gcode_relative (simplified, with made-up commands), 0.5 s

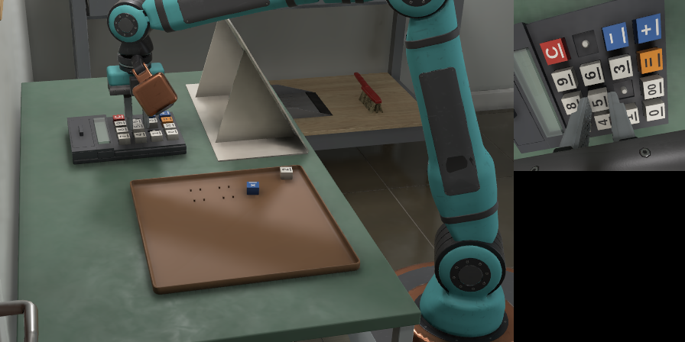R 713 -269 53, 0 0 -100, -100 -4 0, 22. Base. Camera 821 1364 791, -19 -86 -46, -98 21 2

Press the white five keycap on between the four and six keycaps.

G91 G1 X0.7 Y0.1 Z-0.3 A0.0 B0.0 C0.0 S36.9
